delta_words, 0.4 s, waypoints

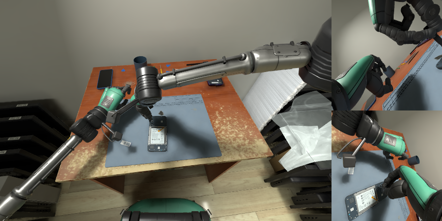R -66 415 290, 24 97 -1, -63 17 76, 0, tips 15 36 125, 21 47 122, 4 52 123, -9 33 67, -19 34 62. L -161 436 408, 24 63 74, -37 76 -53, 11, tips 17 -29 106, 18 -65 108, 7 -44 74, -10 -40 66, -21 -39 60. Base. Head 0 44. Camera 1259, 0 80 60, 100 0 0

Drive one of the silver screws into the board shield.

R away 1 cw 14t500505499i500499499m500498500r500499501l501500500 L down 1 tipaway 0 open 1t500501500i500500500m500500500r500500500l500500500 B500500500 E500500
